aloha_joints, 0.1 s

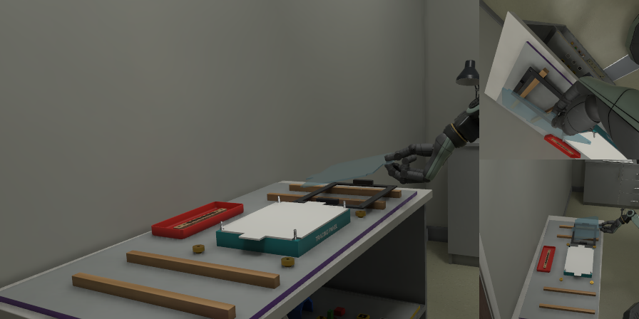R joints 81 18 77 49 -75 108, 377 -577 128, 97 -24 -1, -1 0 -100, 0, tips 19 46 149, 30 61 150, 8 63 147, -13 39 81. Torso joints 709. Base. Camera 451 880 370, 22 -96 -15, -97 -22 -6
[1.412, 0.308, 1.342, 0.858, -1.306, 1.879, 0.00, 0.019, 0.046, 0.149, 0.030, 0.061, 0.150, 0.008, 0.063, 0.147, -0.013, 0.039, 0.081, 0.709, 0.000, 0.000, 0.000]

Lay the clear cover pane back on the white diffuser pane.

[1.418, 0.306, 1.359, 0.869, -1.319, 1.882, 0.00, 0.027, 0.097, 0.118, 0.024, 0.035, 0.135, 0.006, 0.042, 0.135, -0.013, 0.039, 0.081, 0.709, 0.000, 0.000, 0.000]
